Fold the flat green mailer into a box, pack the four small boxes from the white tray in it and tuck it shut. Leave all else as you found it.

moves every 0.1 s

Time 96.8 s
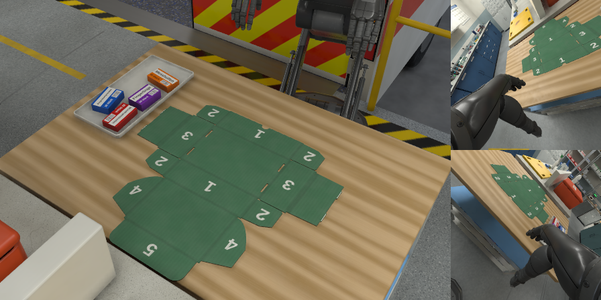C546 R520705591500600500466500406096t515488623i521606624m504606625r487607622l472604602e463685646 L583686530500600500534500594096t515512623i521394624m504394625r487393622l472396602e664669561

R501499501 L501499501
B503501499
B510504495
B519509491
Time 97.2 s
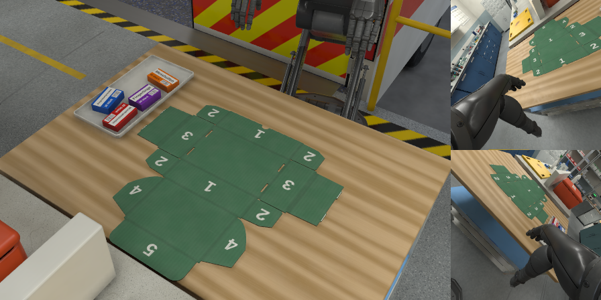C546 R520705590500600500465500406096t515488623i521606624m504606625r487607622l472604602e463686645 L581686528500600500535500594096t515512623i521394624m504394625r487393622l472396602e663669559

B530514486
B539518482
B547520478
B554523475
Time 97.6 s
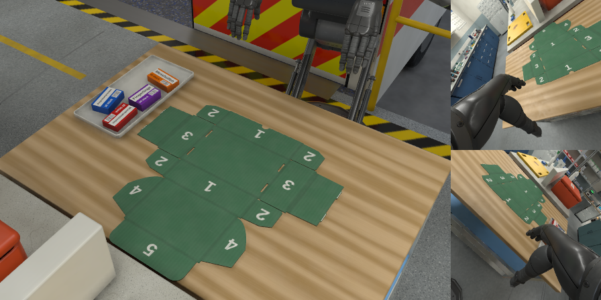C546 R517705575500600500460500408096t515488623i521606624m504606625r487607622l472604602e463686635 L575686510500600500540500592096t515512623i521394624m504394625r487393622l472396602e659669539

B559525472
B562526471
B563527470
B563527471
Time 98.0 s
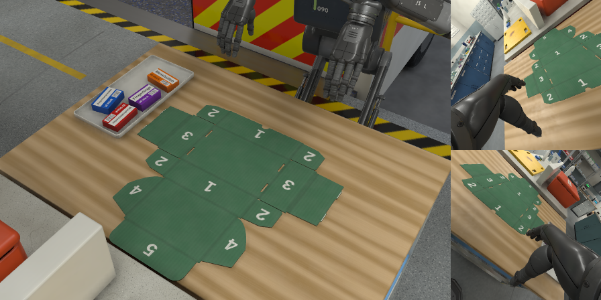C546 R510705554500600500452500412096t515488623i521606624m504606625r487607622l472604602e461686619 L563687484500600500547500588096t515512623i521394624m504394625r487393622l472396602e649669507

B562526471
B558524473
B552522475
B546520478
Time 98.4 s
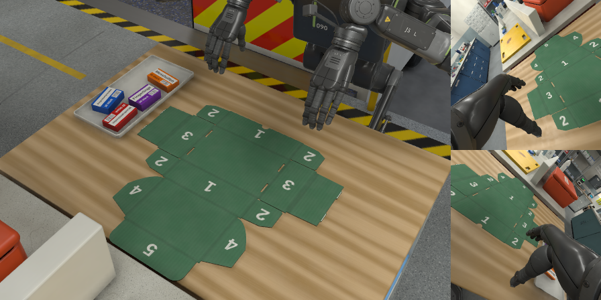C546 R502705535500600500446500416096t515488623i521606624m504606625r487607622l472604602e459685604 L550687462500600500554500584096t515512623i521394624m504394625r487393622l472396602e637669477

B538517482
B529513487
B519509491
B509504496
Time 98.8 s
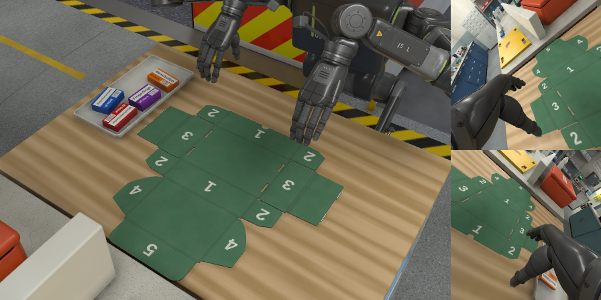C546 R499705526500600500443500418096t515488623i521606624m504606625r487607622l472604602e457685595 L543687451500600500557500582096t515512623i521394624m504394625r487393622l472396602e630668461

hold
hold
hold
hold
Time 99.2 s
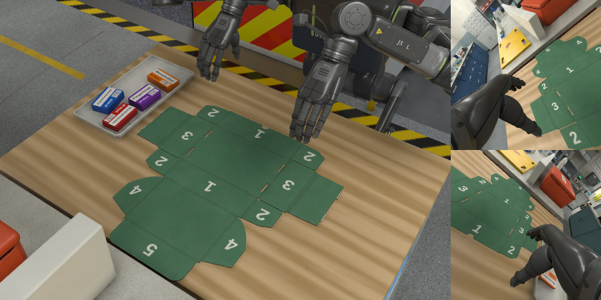C546 R499705527500600500443500418096t515488623i521606624m504606625r487607622l472604602e457685595 L543686453500600500557500582096t515512623i521394624m504394625r487393622l472396602e630668461

hold
hold
hold
L501498502
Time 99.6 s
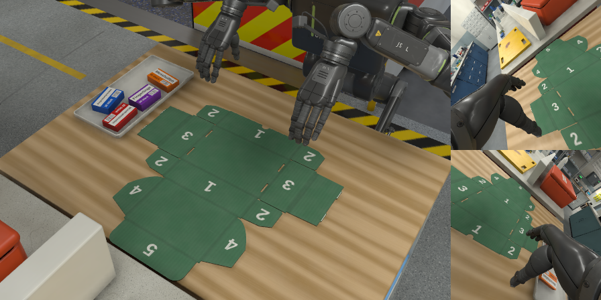C546 R499705527500600500443500418096t515488623i521606624m504606625r487607622l472604602e457686595 L543686452500600500557500582096t515512623i521394624m504394625r487393622l472396602e629669461

hold
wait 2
Li499500500m500504500
Li498500500m500524497r500516501l500505502
Li496500500m501551480r500544493l502529507
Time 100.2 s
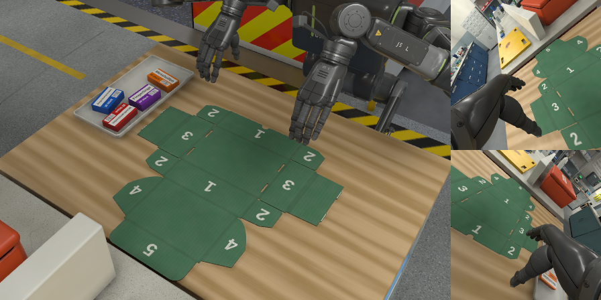C546 R499705527500600500443500418096t515488623i521606624m504606625r487607622l472604602e457685595 L543686452500600500557500582096t515512623i520394624m504401625r488396622l472397603e629669461

Li495500500m502555456r502562465l506558491
Lm502535456r503549448l507559464
Lm501513473r502521456l505534455
Lr501504480l501508469
